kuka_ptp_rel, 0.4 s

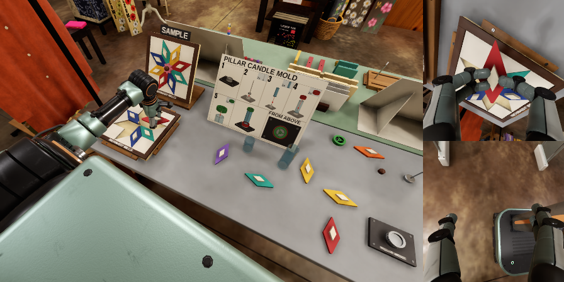R joints -41 15 72 25 -70 -107, -110 -312 631, -60 16 -78, -2 98 22, 126, tips 0 -75 146, 12 74 147, -12 74 147. L joints 1 52 96 40 -88 36, 451 533 930, 13 19 -97, -84 -50 -21, 12, tips 0 16 129, 12 -13 131, -12 -12 130. Torso joints 803. Base. Head 32 55. Camera 112 39 1553, 49 30 -82, 53 -85 0

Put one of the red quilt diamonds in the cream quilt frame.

L: PTP_REL {A1 9.95, A2 -6.50, A3 -16.47, A4 -5.43, A5 -3.95, A6 -14.58}
L: GRIP(0.0)
